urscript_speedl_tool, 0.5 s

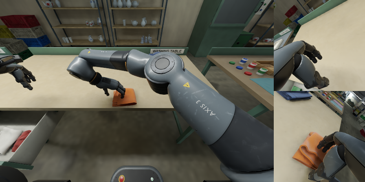R -131 394 374, 3 100 7, 100 -4 8, 68, tips 17 5 124, 27 89 125, 6 89 125, -16 89 121. L -548 304 359, 0 100 0, 58 1 -82, 54, tips 17 -11 124, 27 -82 125, 6 -82 125, -16 -82 121. Base. Head 0 45. Camera 1238, 0 71 71, 100 0 0

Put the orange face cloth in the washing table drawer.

speedl(in_tool([-0.003, 0.011, 0.022, -0.13, 0.03, -0.01]), a=5) # right
rq_move(74) # right
set_thumb([0.000, 0.000, 0.000]) # right
set_index([0.000, 0.000, 0.000]) # right
set_middle([0.000, 0.000, 0.000]) # right
set_ring([0.000, 0.000, 0.000]) # right
speedl(in_tool([0.000, 0.000, 0.000, 0.00, 0.00, 0.00]), a=5) # left
rq_move(111) # left
set_thumb([0.000, 0.000, 0.000]) # left
set_index([0.000, 0.000, 0.000]) # left
set_middle([0.000, 0.000, 0.000]) # left
set_ring([0.000, 0.000, 0.000]) # left
set_base([0.000, 0.000, 0.000])
set_head([0.00, 0.00])
